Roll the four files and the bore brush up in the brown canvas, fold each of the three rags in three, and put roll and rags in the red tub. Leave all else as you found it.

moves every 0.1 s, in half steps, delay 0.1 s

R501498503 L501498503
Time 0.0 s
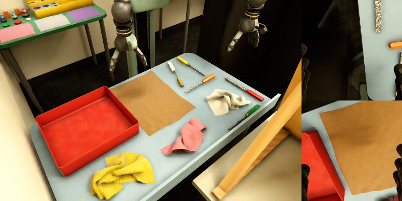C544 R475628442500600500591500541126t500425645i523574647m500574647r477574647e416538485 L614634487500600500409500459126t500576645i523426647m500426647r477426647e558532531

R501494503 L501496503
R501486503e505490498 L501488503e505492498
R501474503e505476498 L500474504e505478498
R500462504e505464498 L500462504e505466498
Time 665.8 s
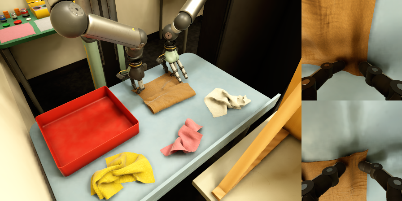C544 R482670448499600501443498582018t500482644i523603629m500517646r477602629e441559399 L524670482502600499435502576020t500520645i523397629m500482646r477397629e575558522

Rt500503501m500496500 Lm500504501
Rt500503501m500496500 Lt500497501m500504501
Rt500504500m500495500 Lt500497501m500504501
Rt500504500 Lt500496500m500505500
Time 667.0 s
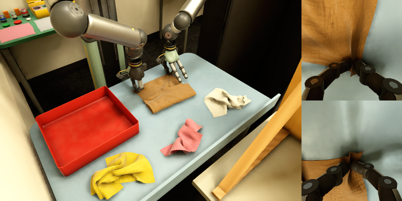C544 R482670448499600502443498582001t500488645i523603629m500506647r477602629e441559399 L524670482502600499435502576001t500511645i523397629m500492647r477397629e575558522

Ri500493505r500494505 Lt500491495i500506505m500518492r500506505
Ri500494505m500485493r500494505 Li500506505r500506505
Ri500493505r500493505 Li500506505r500506505
Ri500493504r500493505 Li500506505r500506505
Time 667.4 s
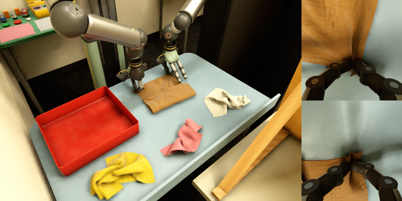C544 R482670448499600502443498582000t500489645i523594636m500506647r477595636e441559399 L524670482502600499435502576000t500511645i523402633m500494646r477403634e575558522

Ri500495504r500494504 Li500507505r500507505
Ri500495503r500494504 Li500507505
Ri500494503r500496502
Ri500497502 Li500504503r500504502
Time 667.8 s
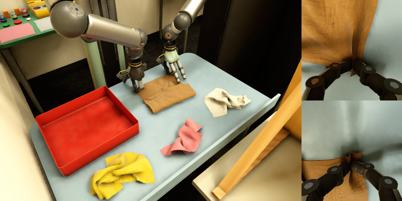C544 R482670448499600501443498582000t500489645i523587641m500506647r477587641e441559399 L524670482502600499435502576000t500511645i523410639m500494646r477410639e575558522

Rt500512495i500497501m500482491 Lt500488495i500502501m500518491r500504502
R496502502t500514493i500498501m500478488r500497501 L501502503498500499500t500485493i500500499m500522488r500504502
R496500502t500515494i500499500r500496502 L499500502m500523488r500505503
R497494501500498500500i500497501r500496502 L499494502497502498500r500505503
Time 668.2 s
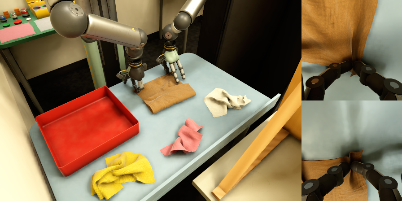C544 R482670448499600501443498582000t500489645i523583643m500506647r477584642e441559399 L524670482502600499435502576000t500511645i523414642m500494646r477414641e575558522

R497490501r500496502 L496490502495504497500
R497488501t500515493i500496501 L496488502495504497500r500502501
R496488502500498500500 L495488504496504495500
R495492504i500499501r500498500 L494490506498504496500
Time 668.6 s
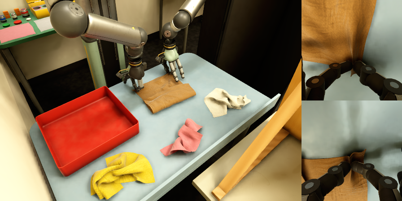C544 R482668448499600502442498581000t500489645i523579644m500506647r477579645e441558398 L524669482503600495437506577000t500511645i523416643m500494646r477419644e576558524

R494494506 L493494507497504498500
R489494509 L491494511
R486496514503498499500 L487494516498502499500
R483496518e499498497 L487496516499502497500
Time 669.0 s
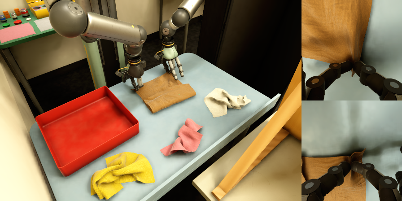C544 R481667449498600502441498581000t500489645i523578645m500506647r477577645e441558398 L523667483505600493439508578000t500511645i523416643m500494646r477420644e576557525

R485496516503498499500 L488496514498502496500
R488498511 L488496511
R489500509 L492498509500502500500
L495500504500502500500
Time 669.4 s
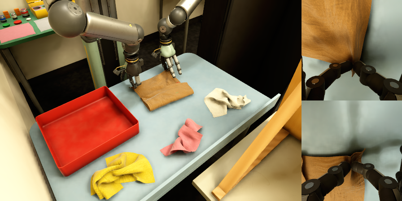C544 R478666453499600503440496580000t500489645i523578645m500506647r477577645e441558397 L520666487507599492440510579000t500511645i523416643m500494646r477420644e576558526

hold
hold
hold
B496500500
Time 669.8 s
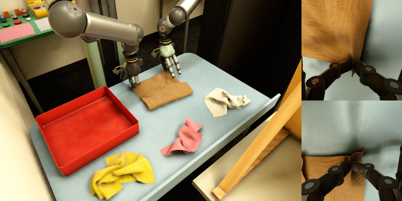C544 R477666453499600504440496580000t500489645i523578645m500506647r477577645e441558397 L520666487507599492441510580000t500511645i523416643m500494646r477420644e576558527

B484500500
B468500500
B455500500
B449500500
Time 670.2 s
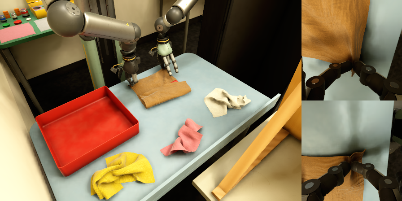C544 R472667460498600504440496580000t500489645i523578645m500506647r477577645e436558403 L515667493506600492440510580000t500511645i523416643m500494646r477420644e572558532

B448500500
B454500500
B466500500
B484500500
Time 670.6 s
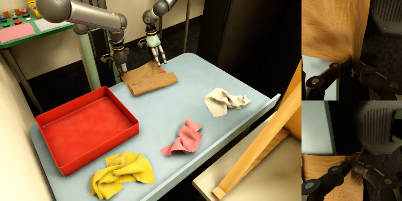C544 R458666479499600503440497580000t500489645i523578645m500506647r477577645e424558420 L501666512507599491441511580000t500511645i523416643m500494646r477420644e559558549

hold
hold
L502500497
hold
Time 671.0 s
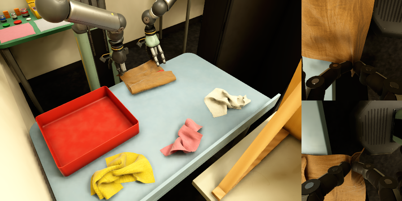C544 R458666479499600504440496580000t500489645i523578645m500506647r477577645e421558423 L501667513506599492441510580000t500511645i523416643m500494646r477420644e556558552

hold
hold
hold
hold
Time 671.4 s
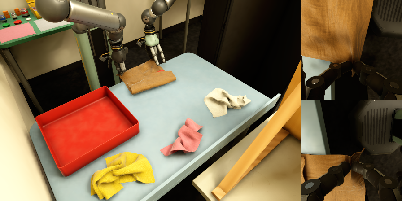C544 R458666480499600503440497580000t500489645i523578645m500506647r477577645e421558423 L501666513507599492441511580000t500511645i523416643m500494646r477420644e557558553

hold
hold
hold
R497494501 L497494501
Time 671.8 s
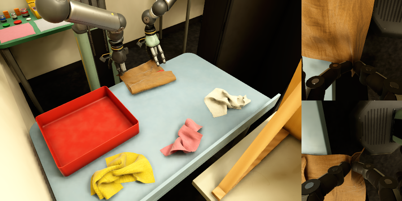C544 R458666479499600504440496580000t500489645i523578645m500506647r477577645e421558423 L501666513506599492441510580000t500511645i523416643m500494646r477420644e556558553

R499488497501500498500 L500488500500502500500
R502482494 L503480495502504501500
R501478491501500498500 L504474493502504501500
R502476489502500497500 L506472492502504501500
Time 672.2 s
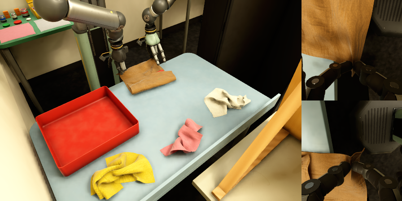C544 R458663478499600504440496580000t500489645i523578645m500506647r477577645e421557422 L502663512506600492442510581000t500511645i523416643m500494646r477420644e557557553

R505474489 L506472492
R507474490 L505472489502502501500
R508476488 L506472487
R510476485 L510472485503500502500
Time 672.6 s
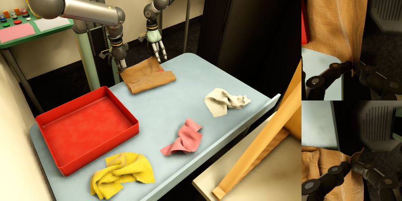C544 R460658476501600505440496580000t500489645i523578645m500506647r477577645e419553419 L503657510505600493443508582000t500511645i523416643m500494646r477420644e559554552

R511474483502500501500 L512472482
R512476482 L513474480504500501500
R513480480502500501500 L513476480504500501500
R513482480502500501500 L514478478e508480481
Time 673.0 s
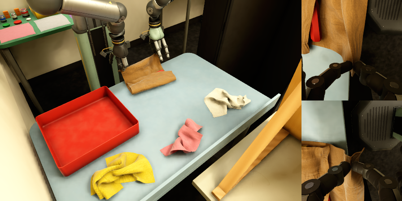C544 R463653472500600506440495580000t500489645i523578645m500506647r477577645e420549417 L506652506504600496443506582000t500511645i523416643m500494646r477420644e560551549

R513482480502500501500 L515480477502500501500
R514484478502500501500 L515482477503500502500
R515486477503500502500 L517484475503500502500
R515488477503500502500 L517486475503500502500
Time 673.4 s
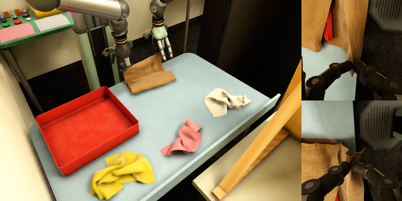C544 R466650467499600507440493580000t500489645i523578645m500506647r477577645e420546416 L510648501502600497443503582000t500511645i523416643m500494646r477420644e561547546

R515490477503500502500 L517488475
R514492478 L517490475502500501500
R514494478503500502500 L515494477502500501500
R516496479503500502500 L515494477502500501500
